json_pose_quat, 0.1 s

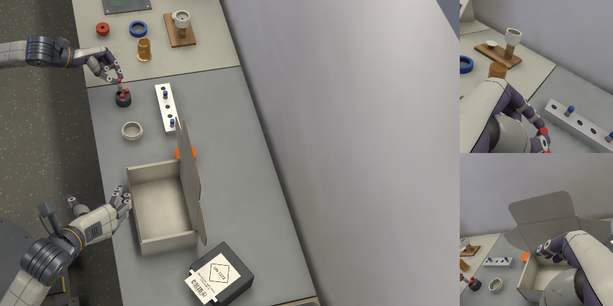R 459 -212 284, 3 85 -53, 100 -4 0, 96, tips 15 -10 124, 21 99 126, 4 104 126, -12 105 122, -28 103 103. L 562 254 95, 58 -59 -56, -72 -70 0, 2, tips 15 -33 124, 16 -55 125, 6 -45 63, -10 -42 56, -22 -42 51. Camera 488 -866 1503, 20 49 -85, 97 -25 8
{"right": {"position": [0.459, -0.212, 0.284], "rotation": [0.338, -0.630, -0.606, -0.350], "gripper": 0.096, "thumb": [0.015, -0.010, 0.124], "index": [0.021, 0.099, 0.126], "middle": [0.004, 0.104, 0.126], "ring": [-0.012, 0.105, 0.122], "little": [-0.028, 0.103, 0.103]}, "left": {"position": [0.562, 0.254, 0.095], "rotation": [0.181, 0.813, -0.344, 0.434], "gripper": 0.002, "thumb": [0.015, -0.033, 0.124], "index": [0.016, -0.055, 0.125], "middle": [0.006, -0.045, 0.063], "ring": [-0.010, -0.042, 0.056], "little": [-0.022, -0.042, 0.051]}}

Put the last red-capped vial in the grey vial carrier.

{"right": {"position": [0.460, -0.212, 0.284], "index": [0.021, 0.104, 0.125], "middle": [0.004, 0.105, 0.125], "ring": [-0.013, 0.105, 0.122]}, "left": {"position": [0.558, 0.252, 0.085], "gripper": 0.000, "thumb": [0.016, -0.045, 0.120], "index": [0.018, -0.042, 0.120], "ring": [-0.010, -0.041, 0.057], "little": [-0.021, -0.042, 0.051]}}
